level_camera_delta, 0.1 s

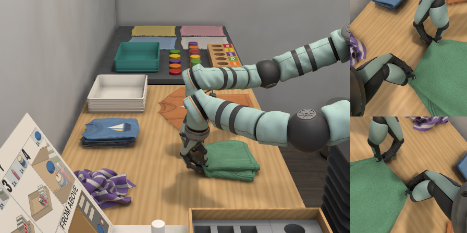R 79 635 1246, 53 84 -8, -83 50 -27, 0, tips 10 41 101, 17 49 105, 3 50 104. L 79 635 1136, 54 84 9, 82 -50 -27, 0, tips 15 -35 103, 17 -48 105, 3 -46 105. Base. Camera 662, 0 40 92, 100 0 0

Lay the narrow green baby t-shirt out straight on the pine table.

R503499501t504501499i500493497m501497499 L502499499500500500501t500492496i500507497m501500499 B500500500
